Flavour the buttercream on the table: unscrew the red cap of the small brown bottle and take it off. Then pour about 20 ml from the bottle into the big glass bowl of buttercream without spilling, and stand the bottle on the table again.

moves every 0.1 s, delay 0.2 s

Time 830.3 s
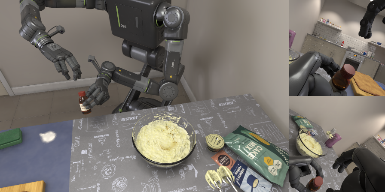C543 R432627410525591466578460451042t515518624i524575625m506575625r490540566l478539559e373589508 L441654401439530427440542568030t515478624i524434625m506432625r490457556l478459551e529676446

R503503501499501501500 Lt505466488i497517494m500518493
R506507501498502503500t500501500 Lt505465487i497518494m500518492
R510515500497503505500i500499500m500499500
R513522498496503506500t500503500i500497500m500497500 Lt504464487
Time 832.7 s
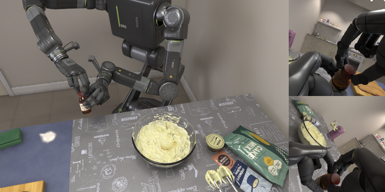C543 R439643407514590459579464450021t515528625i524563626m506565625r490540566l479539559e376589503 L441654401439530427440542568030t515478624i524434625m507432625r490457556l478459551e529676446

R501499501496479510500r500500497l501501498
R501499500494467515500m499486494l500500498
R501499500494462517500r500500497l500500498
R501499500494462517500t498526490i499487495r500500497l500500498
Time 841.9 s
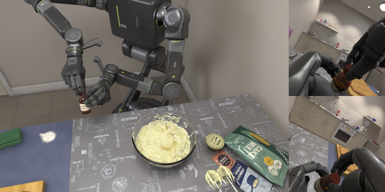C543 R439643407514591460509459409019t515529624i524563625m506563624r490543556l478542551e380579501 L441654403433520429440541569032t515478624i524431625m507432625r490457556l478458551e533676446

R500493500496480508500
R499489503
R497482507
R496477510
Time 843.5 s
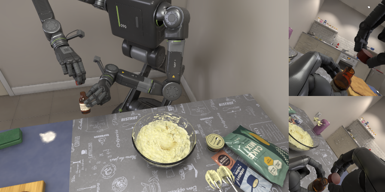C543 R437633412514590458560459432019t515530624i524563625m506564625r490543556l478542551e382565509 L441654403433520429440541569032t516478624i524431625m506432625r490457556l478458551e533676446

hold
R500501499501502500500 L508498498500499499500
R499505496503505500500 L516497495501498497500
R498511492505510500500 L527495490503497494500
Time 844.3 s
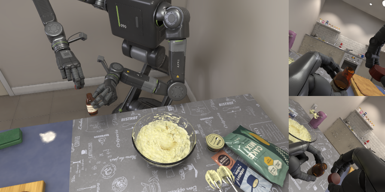C543 R436637409510592462551463423019t515530624i524563625m506564625r490543556l478542551e384565505 L451653400437527427440543568032t516478624i524431625m506432625r490457556l478458551e541675445

R494523484510519499500e516506477 L550492481505494489500e537485490
R493522484509519499500 L550491481505494489500e537482489
R493522485509519499500e514513478 L552492480506494488500e539479489
R493522485509518499500e509521480 L553493479506494487500e540475490
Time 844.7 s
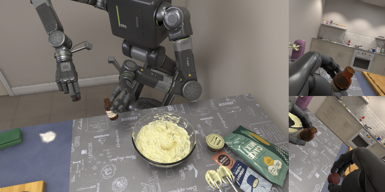C543 R433646403505596472532472409019t515530624i524563625m506564625r490543556l478542551e389568496 L469651392446541426443546568032t516478624i524431625m506432625r490457556l478458551e556670440

R494521485509518500500e506527481 L551494479506494488500e540472493
R493522485508518500500e505532481 L550496480505494488500e540469495
R493522486508517499500e506534482 L548498482505494489500e538467497
R493524487508516499500e506537484 L548501482506494488500t501482496m500506499e538464499
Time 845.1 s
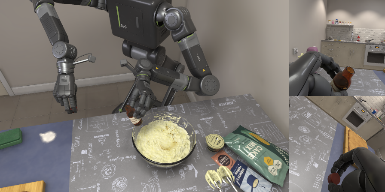C543 R430657396500599487503487401019t515530624i524563625m506564625r490543556l478542551e394576487 L494649382462557427446551567032t516478624i524431625m506432625r490457556l478458551e573660436

R494527489507514499500e509535485 L548501481506494488500e537460500
R496537493504510500500 L545502482505494487500e532461501
R497543496502505500500e508535490 L537503485503495486500e523467500
R499542499500502500500e504538494 L525503491502497484500
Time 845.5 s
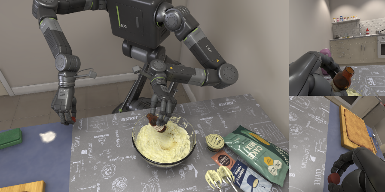C543 R427668391500600498480498402019t515530624i524563625m506564625r490543556l478542551e396590481 L514650373478568430449554567032t516478624i524431625m506432626r490457556l478458551e589645435

R498539501e503534497 L515503495501498482500
R499529501 L506504498499499482500
R500519501 L502504500498499482500
R501510501 L500504502499499484500
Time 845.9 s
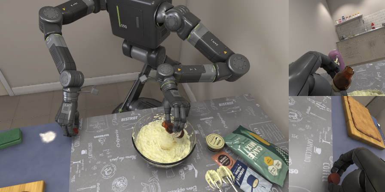C543 R427685390500600501476501403019t515530624i524563625m506564625r490543556l478542551e398604478 L526652369497573431459562567032t516478624i524431625m506432626r490457556l478458551e595635435

R500505502t500513497i499496500m499492497 L499503502499500485500
Rt500504499i500499500m500497499 L498502502499500486500
Rt500499500i500501500m500501500 L498502501499500487500
Rt500499500i500501499m501501500 L498502501499500488500
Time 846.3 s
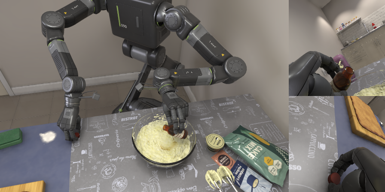C543 R427690389500600500476500403019t515529624i524563625m506563625r490543556l478542551e399608477 L528654368513570430472570566032t516478624i524431625m506432626r490457556l478458551e592638433

Rt500498500i500502500m500502500 L499502501499500489500
Rt500497500i500503500m500502500 L499501501499500492500
Rt500493500i500506500m500506500r500499501l500499501 L499500501500500495500
Rt499490500i500509500m500509500r500499502
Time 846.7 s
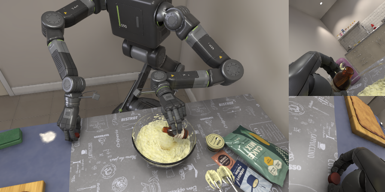C543 R427690389500600500476500403021t515528624i524564625m506565625r490543556l478542551e399608477 L528656368525566429485575565032t516478624i524431625m506432626r490457556l478458551e590641433

R500501502t499489500i500506500m500506500r500498506l501498505
Rt499490500m500502500r500499504l501499504
Rt500492501
Ri499500501r500498503l501499503
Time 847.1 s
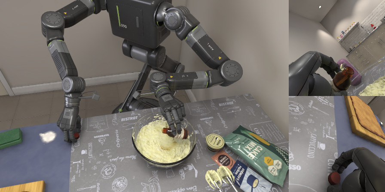C543 R427691389500600500476500403036t515522624i524573625m506574625r490541559l478540553e399608477 L528656368529564429490576565032t516478624i524431625m506432626r490457556l478458551e589641432

Rt501504500i499499500m500499500r500499505l500499504
Rt501512498i499496499m500496499r500500502l500500501
Rt502519497i499493499m500493499r500501498l500501498
Ri500494499m500494499l501501497 L499499501
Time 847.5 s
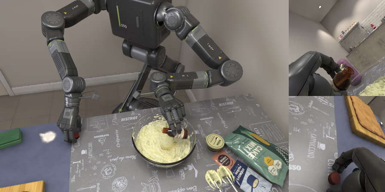C543 R427691389500600500476500403040t515518624i524573625m506573625r490539564l479539558e399608477 L528656368529564429490576565032t516478624i524431625m506432626r490457556l478458551e589641432

Rt499492502i501504501m500504501r500500502l500500502
Rt499486502i501506501r500500502l500500502
Rt499485502m500505501r500500502
Rt499488501i500504501r500500502l500500501
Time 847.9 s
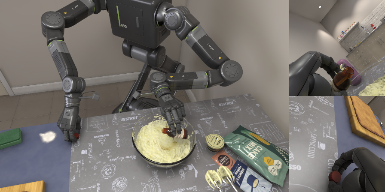C543 R427691389500600500476500403023t516531623i523569624m506569624r490540563l479540557e399608477 L527656368529564429490576565032t516478624i524431625m506432626r490457556l478458551e589641432

Rt499491501i500503501
Rm500499500
Rm500499500
Rt500498500
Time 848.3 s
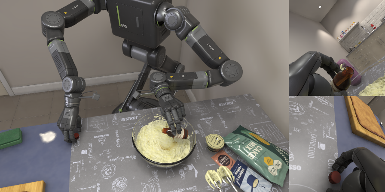C543 R427691389500600500476500403041t515518624i524574626m506574625r490540566l478539559e399608477 L528656368529564429490576565032t516478624i524431625m506432626r490457556l478458551e589641432

Rt500499500i500501500
Rt501500500
R499502502t500501500 L499498501499500499500
R499503503t500502500 L498498502499500497500
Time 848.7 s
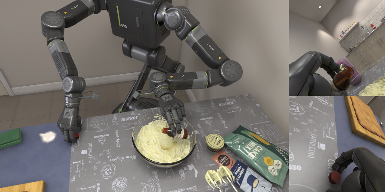C543 R427690389500600500476500403043t515516625i524574626m506573625r490540566l478539559e399608477 L528656368529564429490576565032t516478624i524431625m506432626r490457556l478458551e589641432

R498502503501500500500 L498498502500500495500
R498497503t501503500 L498499502500499492500
R498489503t500503500i500499500 L497499501499498491500
R499477504499500501500i500498500 L496499502499499491500
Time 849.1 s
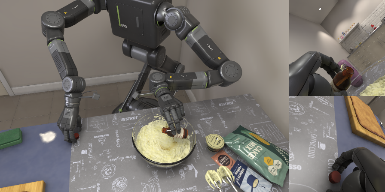C543 R427691390500600500476500403042t515517625i524575626m506573625r490540566l478539559e399608477 L527656368531563429492576564032t516478624i524431625m506432626r490457556l478458551e588642432

R499466507498500501500 L497498502499499491500
R497460514496500500500 L499498503500499493500
R495458521493500500500 L499498502500499495500
R493459529490500501500
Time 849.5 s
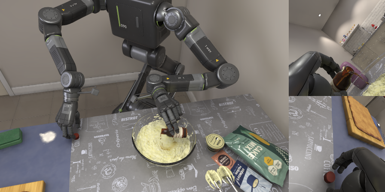C543 R426683391499600499476499403039t515520625i524574626m506573625r490540566l478539559e397603479 L526656368540557429501577563032t516478624i524431625m506432626r490457556l478458551e586644431

R493459534489500501500
R492459537488500501500
R492461536488500501500
R493466532489500501500
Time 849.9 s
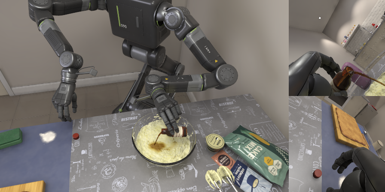C543 R424666401498599486476486404038t515520625i524574626m506573625r490540566l478539559e385592490 L526656369544556429504577563032t516478624i524431625m506432626r490457556l478458551e585645431

R494471527491500501500
R496481519495500501500
R497488511497500500500
R498495505
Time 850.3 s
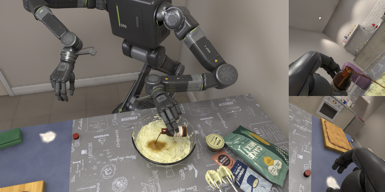C543 R421652413496596471476471407038t515520625i524574626m506573625r490540566l478539559e376588504 L526656369543556429504577563032t516478624i524431625m506432626r490457556l478458551e585645431

hold
hold
R500499501
hold
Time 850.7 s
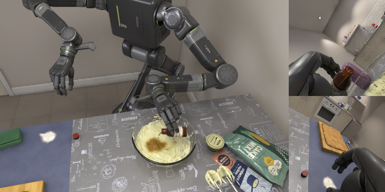C543 R420649416496595468476468408038t515520625i524574626m506573625r490540566l478539559e374587507 L526656369543556429504577563032t516478624i524431625m506432626r490457556l478458551e585645431

R499499502
R498499502
hold
Li498509498m500507497
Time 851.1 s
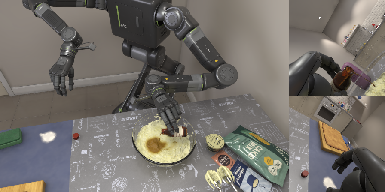C543 R420649416496595468476469408038t515520625i524574626m506573625r490540566l478539559e374587507 L526656369543556429504577563032t516478624i524431625m506432626r490457556l478458551e585645431

hold
hold
hold
hold
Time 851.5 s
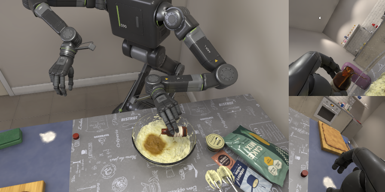C543 R420649416496595469476469408038t515520625i524574626m506573625r490540566l478539559e374587507 L526656369543556429504577563032t516478624i523431625m506432625r490457556l478458551e585645431

hold
hold
hold
hold
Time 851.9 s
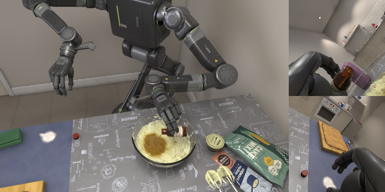C543 R420649416496595469476469408038t515520625i524574626m506573625r490540566l478539559e374587507 L526656369543556429504577563032t516478624i523431625m506432625r490457556l478458551e585645431

L500499502500500502500
L500498502500500505500
L501498501500500510500
L502498501501500513500e506495500
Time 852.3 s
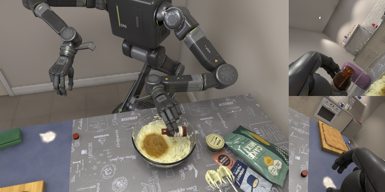C543 R420649416496595469476469408038t515520625i524574626m506573625r490540566l478539559e374587507 L526656369543556429504577563032t516478624i523431625m506432625r490457556l478458551e585645431

L502497501501500516500
L502495502501500519500
L501493502501500520500
L501492502501500520500
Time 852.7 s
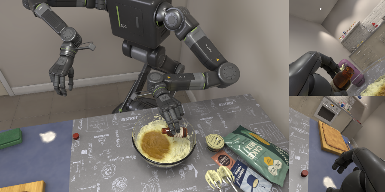C543 R420649416496595469476469408038t515520625i524574626m506573625r490540566l478539559e374587507 L527656369533564430490576564032t516478624i523431625m506432625r490457556l478458551e587643432

L500491501501500520500t500482495i499508498m500506498
L499491500501499520500
L493492498500498519500e498503501
L486492495499497518500
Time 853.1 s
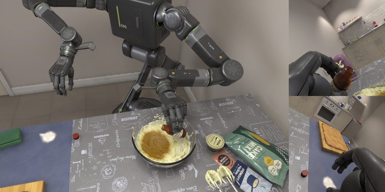C543 R420649416496595468476469408038t515520625i524574626m506573625r490540566l478539559e374587507 L527654369513571431469569566032t516478624i523431625m506432625r490457556l478458551e590641433

L476492490498495518500
L466493487498493517500
L459493484497491517500
L457493483496491517500e440527485
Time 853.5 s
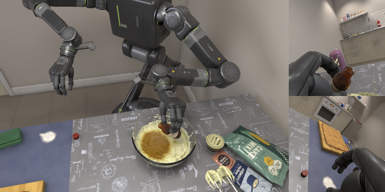C543 R420649416496595468476469408038t515520625i524574626m506573625r490540566l478539559e374587507 L521651366497572431449558564032t515478624i523430625m507431625r490457556l478458551e585646433

L456494483496491518500e440519486
L458496483496491517500e442514489
L459498484496491517500e444510493
L460501485497491516500e447507496
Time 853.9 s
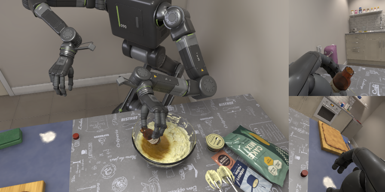C543 R420649416496595469476469408038t515520625i524574626m506573625r490540566l478539559e374587507 L503649359488568427429546554032t514478624i523430625m507431625r490457556l478458551e561658427

L459502484497491517500t503482496m500508498e447503498
L457503483496491517500e446500499
L456503483496491518500e446496500
L458504484496491517500e449492501
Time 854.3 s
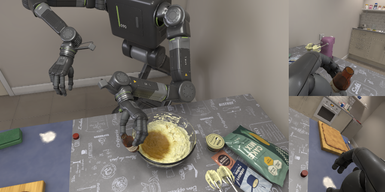C543 R420649416496595469476469408038t515520625i524574626m506573625r490540566l478539559e374587507 L486649352483561423414529542032t514478624i523430625m507431625r490457556l478458551e539661425

L464508486497492515500e458491502
L472514489498494512500
L482526493499496508500
L491535497499498504500
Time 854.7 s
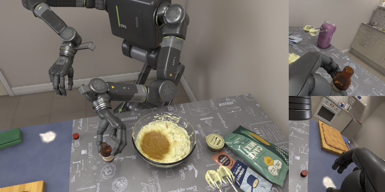C543 R420649416496595468476469408038t515520625i524574626m506573625r490540566l478539559e374587507 L469652345480553417405509529032t515478624i523430625m507431626r490457556l478458551e518659426

L497544500499499502500
L500545500
L501542501
L501536501
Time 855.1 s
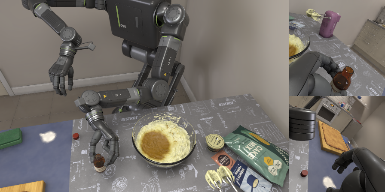C543 R420649416496595468476469408038t515520625i524574626m506573625r490540566l478539559e374587507 L463665342480550416403502525032t516478624i523430625m507431626r490457556l478458551e513660430

L501527502e500503503
L501517501
L501509501
L500505501
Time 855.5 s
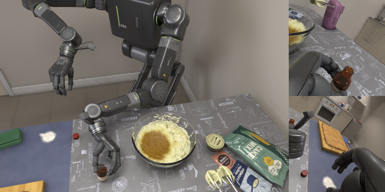C543 R420649416496595468476469408038t515520625i524574626m506573625r490540566l478539559e374587507 L463681342479550416403502525032t515478624i523430625m507431626r490457556l478458551e513663433

hold
hold
hold
Lt500489498i500505499m499505498
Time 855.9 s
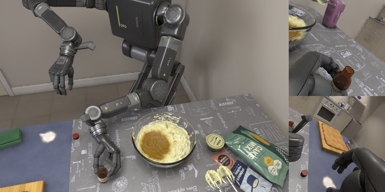C543 R420649416496595468476468408038t515520625i524574626m506573625r490540566l478539559e374587507 L463683342479549415403502525032t516478624i523431625m507431626r490457556l478458551e513663433

Lt500498500i500501500m500501500
Lt500501500i500499500m500499500
Lt500501500i499498500m500498500
Lt499501500i500497500m500498500
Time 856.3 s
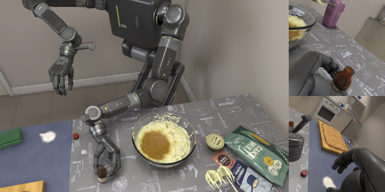C543 R420649416496595468476469408038t515520625i524574626m506573625r490540566l478539559e374587507 L463683342479549415403502525033t516479624i523431625m507431625r490457556l478458551e513663433

Lt499502500i500497500m500497500
Lt499507500i500493500m500491500r500502502l500501502
Lt499512500i500488500m500487500r500501503l500501503
Lt499509500m499489500r500502507l501502506
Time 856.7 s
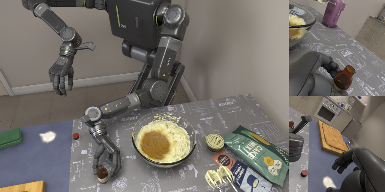C543 R420649416496595469476469408038t515520625i524574626m506573625r490540566l478539559e374587507 L463684342479550416403502525038t516481624i523427625m507429626r490457556l478458551e513663433

Ll500501504
Lr500501503l500500503
Lr500500502l500500502
L501498502r500500502
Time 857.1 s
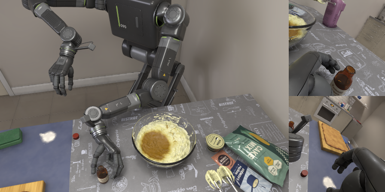C543 R420649416496595468476469408038t515520625i524574626m506573625r490540566l478539559e374587507 L463684342479550416403502525061t515491625i523416625m506416626r490460562l478460556e513663433

L502495507r500500502
L504490514r500500502l500500501
L507482523501500500500
L509474529
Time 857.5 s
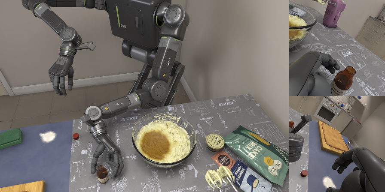C543 R420649416496595468476469408038t515520625i524574626m506573625r490540566l478539559e374587507 L464683343479550416403502525062t515492624i523416625m506415626r490460564l478460558e513664433

L509466530l501501501
L507459526500500500500e509502500
L505455521e504497494
L504459515500500500500e500494492
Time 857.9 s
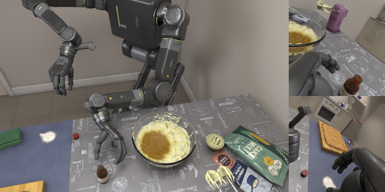C543 R420649416496595468476469408038t515520625i524574626m506573625r490540566l478539559e374587507 L466676352479551416403502525062t515492624i523416625m506415626r490460566l478460559e519668436

L503468510
L502479505
hold
L500496501
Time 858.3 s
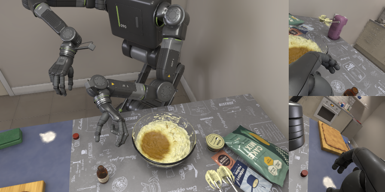C543 R420649416496595468476469408038t515520625i524574626m506573625r490540566l478539559e374587507 L468658360479551417403501526062t515492624i523416625m506415626r490460566l479461560e520667434

hold
hold
hold
hold
